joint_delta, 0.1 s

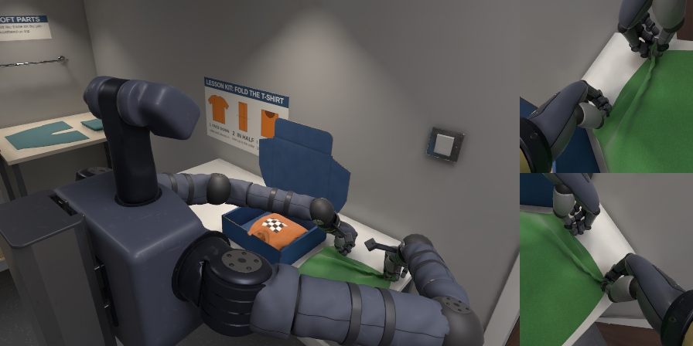R joints 77 56 -92 84 88 -38 -1, 620 -284 835, 0 6 -100, 87 49 3, 0, tips 16 47 121, 17 58 126, 4 53 124, -12 50 122, -28 53 109. L joints 72 -5 -86 62 37 -67 55, 625 -130 834, 6 9 -99, -95 32 -3, 0, tips 15 -53 118, 20 -59 124, 4 -55 123, -13 -55 122, -28 -57 109. Torso joints 647. Base. Camera -213 -516 1549, 67 59 -44, 67 -75 1

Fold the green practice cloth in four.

R500500501501498500501501t504524487i502479492m500495497r500501500l500500500 L500501500501499500501500t500510506i501503501m500501502r500506500l500505500 B500500500
